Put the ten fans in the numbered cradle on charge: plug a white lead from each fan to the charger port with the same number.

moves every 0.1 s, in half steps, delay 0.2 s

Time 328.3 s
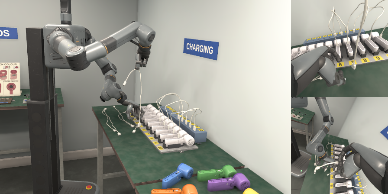C515 R491556612482598496511506599000t518546607i525558609m506545564r486542556e427536550 L491633632521590463415498447016t517476608i526432609m506456575r487460567e439577723

hold
hold
hold
hold
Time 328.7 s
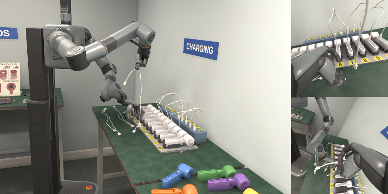C515 R491556612482598496511506599000t518546607i525558609m506545564r486542556e427536550 L491633632521590463415498447016t517476608i526432609m506456575r487460567e439577723

hold
hold
hold
R500500500500498500500 L506504499500508500500
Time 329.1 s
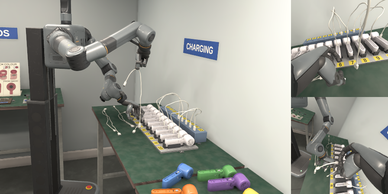C515 R491556612482598496511506599000t518546607i525558609m506545564r486542556e427536550 L491633632521590463415498447016t517476608i526432609m506456575r487460567e439577723

R502498500500496500500 L514508499502516502500
R502498500500492500500 L522514496504526504500
R502500498500486500500 L525516492504534504500
R504502498500484500500 L523514486502538502500
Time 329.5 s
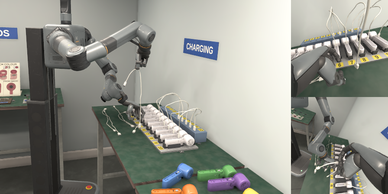C515 R491556612482598496509506599000t518546607i525558609m506545564r486542556e427536550 L492634631518591462412498452016t517476608i526432609m506456575r487460567e440576724

R504500498500486500500 L522512480500536502500e525476506
R502498498500488500500 L518508476500534502500e524476500
R500500498498490500500 L516504475500532500500e520480496
R500500498 L510502479498526500500
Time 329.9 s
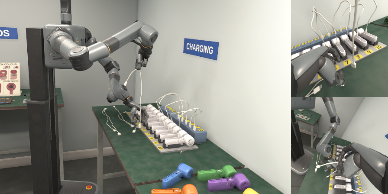C515 R492556611483598494499506600000t518546607i525558609m506545564r486542556e430536552 L497638628506592461403497476016t517476608i526432609m506456575r487460567e445571726

R500498500500496500500 L507500485498516500500
R500498500 L503500492
L500500498500502500500
hold
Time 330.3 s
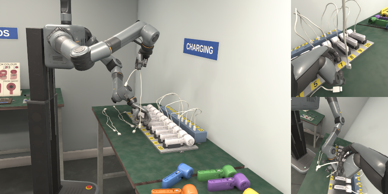C515 R492556611483598493493506600000t518546607i525558609m506545564r486542556e431536553 L499638624499592460400497495016t517476608i526432609m506456575r487460567e448568725

hold
hold
hold
hold
